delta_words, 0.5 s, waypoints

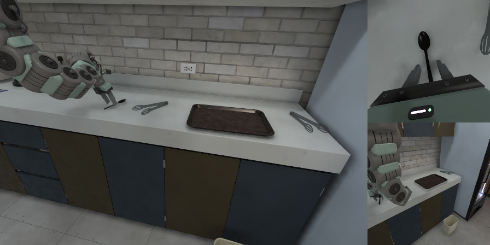R -437 408 1031, 18 91 37, 90 0 -43, 50. Base. Camera 438, 2 46 89, 100 -4 0

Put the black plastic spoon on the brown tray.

R right 2 down 19 away 4 tipaway 0
